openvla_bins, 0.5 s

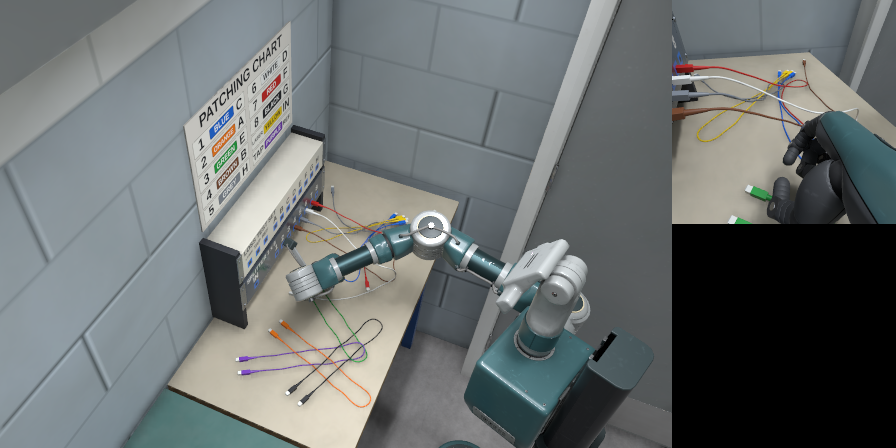R -43 121 1664, -26 20 95, 85 -41 32, 5, tips 17 32 106, 18 62 108, 7 43 74, -10 40 66, -21 39 59. Base. Camera 1345, 4 -69 -72

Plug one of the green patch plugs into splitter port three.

128 144 141 128 130 130 14 128 128 128 128 128 128 128 128 128 128 128 128 128 128 128 128 128 128
